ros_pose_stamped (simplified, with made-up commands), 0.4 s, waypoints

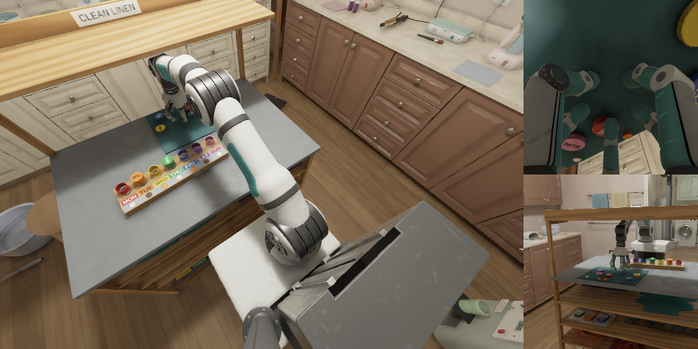R 805 37 41, 18 -1 -98, 98 -6 18, 51, tips 0 -34 147, 33 -11 147, 19 27 146, -19 28 147, -32 -10 146. Base. Camera -1 148 676, 43 -30 -85, -58 -82 0
pose: {position: {x: 0.8046, y: 0.0367, z: 0.0412}, orientation: {x: 0.727, y: 0.681, z: 0.063, w: 0.067}}
gripper: {position: 0.0513}
thumb: {thumb_x: 0.0000, thumb_y: -0.0338, thumb_z: 0.1469}
index: {index_x: 0.0326, index_y: -0.0109, index_z: 0.1469}
middle: {middle_x: 0.0195, middle_y: 0.0271, middle_z: 0.1462}
ring: {ring_x: -0.0195, ring_y: 0.0276, ring_z: 0.1467}
little: {little_x: -0.0324, little_y: -0.0103, little_z: 0.1464}
base: {forward: 0.0000, left: 0.0000, turn_left: 0.000}

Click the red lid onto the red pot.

pose: {position: {x: 0.8551, y: -0.0151, z: 0.0487}, orientation: {x: 0.712, y: 0.695, z: 0.071, w: 0.069}}
gripper: {position: 0.0516}
index: {index_x: 0.0334, index_y: -0.0113, index_z: 0.1468}
middle: {middle_x: 0.0196, middle_y: 0.0272, middle_z: 0.1461}
ring: {ring_x: -0.0195, ring_y: 0.0278, ring_z: 0.1468}
little: {little_x: -0.0325, little_y: -0.0103, little_z: 0.1463}
